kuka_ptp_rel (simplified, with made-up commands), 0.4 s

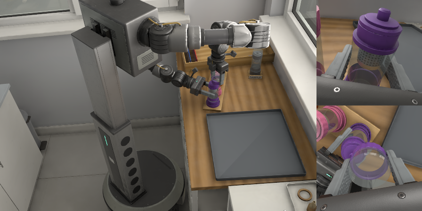R joints 90 48 -113 130 -73 -14 0, 376 -303 205, 0 0 -100, -17 -98 0, 56. L joints 19 -6 -75 67 3 1 17, 386 -278 102, 37 -91 -16, -93 -38 -1, 55. Torso joints 911. Base. Camera -691 -1180 1305, 45 59 -68, 74 -67 -9

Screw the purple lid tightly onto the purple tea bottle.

R: PTP_REL {A1 0.39, A2 -5.96, A3 -4.00, A4 -2.60, A5 3.81, A6 -1.05, A7 -3.86}
R: GRIP(46.9)
L: PTP_REL {A1 0.02, A2 0.11, A3 0.00, A4 0.61, A5 -0.01, A6 -0.53, A7 -0.02}
L: GRIP(50.6)
SET_torso({t1 -2.4})
